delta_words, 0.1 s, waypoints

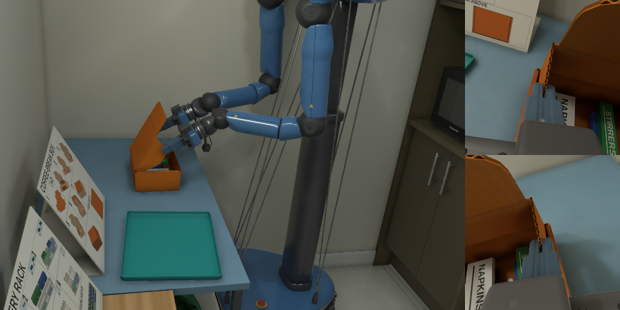R -224 692 1794, -86 49 -17, -17 5 98, 2. L -172 692 1596, -83 49 -27, -33 -4 94, 2. Base. Camera 1648, 4 40 92, 100 -9 0

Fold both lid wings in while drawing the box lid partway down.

R right 7 down 9 away 3 tipnear 1 tipleft 4 close 2 L right 7 down 9 away 1 tipnear 1 tipleft 4 close 2 B500500500
